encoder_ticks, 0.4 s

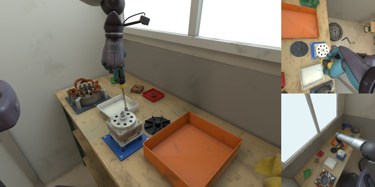R joints 0 30 -26 91 5 67 105, 504 -160 1116, 27 39 -88, -60 -65 -46, 31, tips 15 24 124, 24 67 125, 6 72 125, -10 43 56, -22 41 51. Torso joints 800. Base. Camera 221 -652 1360, 51 69 -51, 78 -62 -5
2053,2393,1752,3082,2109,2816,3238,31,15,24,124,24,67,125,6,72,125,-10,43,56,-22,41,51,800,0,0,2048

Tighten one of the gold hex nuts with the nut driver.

1996,2413,1666,3079,2237,2874,3701,17,15,33,123,23,62,124,6,64,123,-10,43,56,-21,41,51,800,0,0,2048
